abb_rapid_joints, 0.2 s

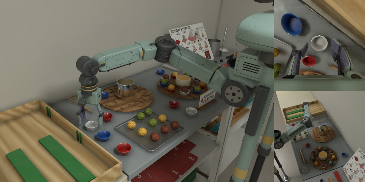R joints -4 106 -98 80 -73 86 -41, 657 408 864, 0 0 -100, 84 54 0, 70. Torso joints 613. Base. Camera -85 892 1445, 62 -64 -45, -71 -71 2
MoveAbsJ [-3.5,106.0,-97.6,79.7,-72.7,85.6,-40.8], vmax, fine, tool0;
g_MoveTo 70.0;
Set_torso [612.9];
Set_base [0.0,0.0,0.0];

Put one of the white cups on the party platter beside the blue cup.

MoveAbsJ [-3.4,105.1,-98.3,80.4,-73.6,84.5,-40.5], vmax, fine, tool0;
Set_base [-0.1,0.2,0.0];
